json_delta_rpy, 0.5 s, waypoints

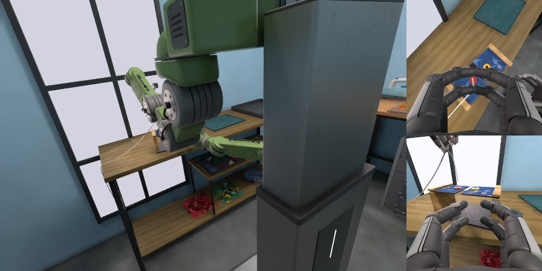R 598 8 888, 99 16 -4, 16 -99 0, 22, tips 18 -19 147, 18 19 146, -18 19 146, -18 -19 146. L 736 94 1028, 32 -48 -82, -82 -57 0, 0, tips 18 5 132, 18 -5 132, -18 -7 132, -18 5 132. Base. Camera -326 384 1290, 83 -42 -38, -49 -87 -11

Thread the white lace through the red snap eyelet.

{"right": {"position": {"x": 0.7, "y": -0.1, "z": -0.3}, "grip": 0.17, "thumb": {"thumb_x": 0.0, "thumb_y": 0.3, "thumb_z": 0.2}, "index": {"index_x": 0.0, "index_y": 0.5, "index_z": -0.3}, "middle": {"middle_x": 0.0, "middle_y": 0.5, "middle_z": -0.3}, "ring": {"ring_x": 0.0, "ring_y": -0.5, "ring_z": -0.3}}, "left": {"position": {"x": 0.0, "y": 0.5, "z": 1.2}, "thumb": {"thumb_x": 0.0, "thumb_y": -8.9, "thumb_z": -5.9}, "index": {"index_x": 0.0, "index_y": 13.3, "index_z": -8.7}, "middle": {"middle_x": 0.0, "middle_y": 12.8, "middle_z": -8.0}, "ring": {"ring_x": 0.0, "ring_y": -12.7, "ring_z": -8.1}}, "base": {"forward": 0.3, "left": -0.3, "turn_left": 0.0}}
